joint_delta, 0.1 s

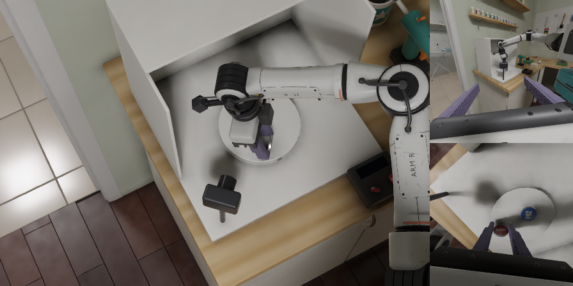R joints -51 110 35 87 -76 89 2, 370 -512 922, -26 -3 -96, 11 -99 0, 42. L joints 34 40 -20 102 -60 74 -48, 443 74 1085, -3 -98 -18, -99 0 15, 128. Torso joints 368. Camera 267 66 2315, 14 -36 -92, -95 -30 -2

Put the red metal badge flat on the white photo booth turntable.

R516483500508493500506490
